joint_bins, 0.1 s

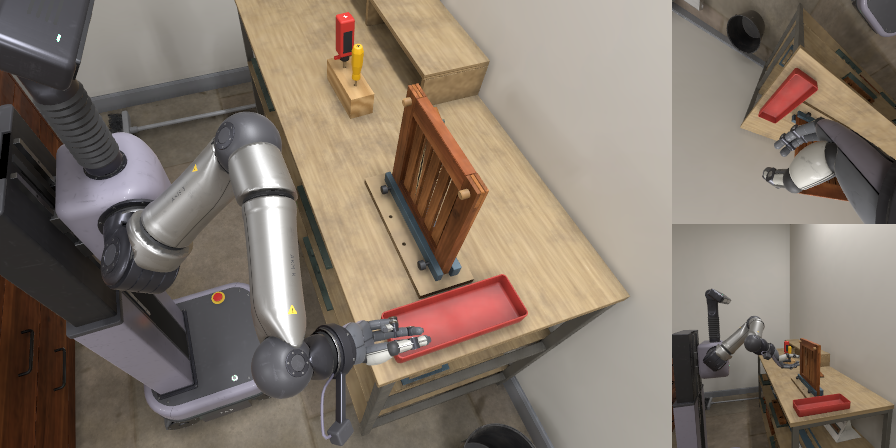R joints 132 -8 -86 116 -73 98 -82, 431 -435 297, 98 -17 5, 12 43 -90, 26, tips 12 20 104, 20 59 106, 5 58 106, -8 34 56. Torso joints 700. Base. Camera 260 -578 877, 18 51 -84, 95 -32 1

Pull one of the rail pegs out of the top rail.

134 130 143 130 131 124 141 82 128 128 128 128 128 128 128 128 128 128 128 128 128 128 128 128
